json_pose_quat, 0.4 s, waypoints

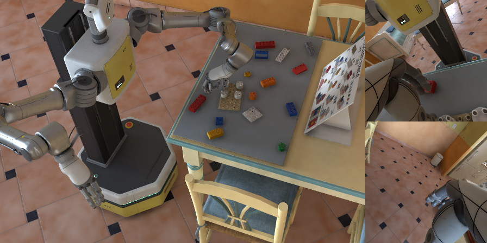R 371 -621 284, 0 0 -100, 90 -43 0, 104, tips 9 -10 133, 25 112 135, 7 113 135, -11 113 131. L 518 131 75, 0 -1 -100, 86 51 0, 44, tips 14 -20 134, 25 -80 135, 6 -81 135, -11 -44 71. Base. Camera 1070 -1174 1608, -31 55 -78, 91 41 -7
{"right": {"position": [0.371, -0.621, 0.284], "rotation": [0.001, 0.845, 0.534, -0.001], "gripper": 0.104, "thumb": [0.009, -0.010, 0.133], "index": [0.025, 0.112, 0.135], "middle": [0.007, 0.113, 0.135], "ring": [-0.011, 0.113, 0.131]}, "left": {"position": [0.518, 0.131, 0.075], "rotation": [0.003, 0.496, 0.869, -0.004], "gripper": 0.044, "thumb": [0.014, -0.020, 0.134], "index": [0.025, -0.080, 0.135], "middle": [0.006, -0.081, 0.135], "ring": [-0.011, -0.044, 0.071]}, "base": [0.000, 0.000, 0.000]}

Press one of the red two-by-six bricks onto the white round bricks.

{"right": {"position": [0.371, -0.622, 0.284]}, "left": {"position": [0.481, 0.090, 0.076], "rotation": [0.002, 0.675, 0.738, -0.003], "gripper": 0.046, "index": [0.025, -0.082, 0.135], "middle": [0.006, -0.082, 0.135]}}
